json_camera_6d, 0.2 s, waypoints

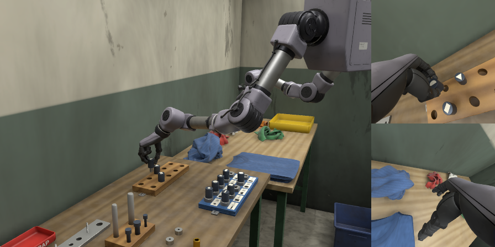R 322 -60 1825, 8 99 14, -37 -10 92, 96, tips 15 -12 123, 26 105 124, 5 106 125, -16 106 122, -40 102 103. L -146 156 1362, 0 97 24, 95 8 -31, 20, tips 15 -28 124, 22 -64 126, 5 -63 125, -12 -43 56, -28 -40 51. Base. Camera 585, 0 -97 -24
{"right": {"position": [0.322, -0.060, 1.825], "rotation": [-0.926, 0.124, -0.357, -0.369, -0.100, 0.924], "gripper": 0.096, "thumb": [0.015, -0.012, 0.123], "index": [0.026, 0.105, 0.124], "middle": [0.005, 0.106, 0.125], "ring": [-0.016, 0.106, 0.122], "little": [-0.040, 0.102, 0.103]}, "left": {"position": [-0.146, 0.156, 1.362], "rotation": [0.319, -0.224, 0.921, 0.948, 0.077, -0.310], "gripper": 0.020, "thumb": [0.015, -0.028, 0.124], "index": [0.022, -0.064, 0.126], "middle": [0.005, -0.063, 0.125], "ring": [-0.012, -0.043, 0.056], "little": [-0.028, -0.040, 0.051]}, "base": [0.000, 0.000, 0.000]}

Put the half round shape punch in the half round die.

{"right": {"position": [0.322, -0.059, 1.825], "rotation": [-0.926, 0.124, -0.356, -0.369, -0.100, 0.924], "gripper": 0.096, "thumb": [0.015, -0.012, 0.123], "index": [0.026, 0.105, 0.124], "middle": [0.005, 0.106, 0.125], "ring": [-0.016, 0.106, 0.122], "little": [-0.040, 0.102, 0.103]}, "left": {"position": [-0.096, 0.134, 1.343], "rotation": [0.332, -0.225, 0.916, 0.943, 0.079, -0.323], "gripper": 0.005, "thumb": [0.017, -0.050, 0.117], "index": [0.021, -0.050, 0.121], "middle": [0.005, -0.054, 0.121], "ring": [-0.012, -0.042, 0.056], "little": [-0.028, -0.040, 0.051]}, "base": [0.000, 0.000, 0.000]}
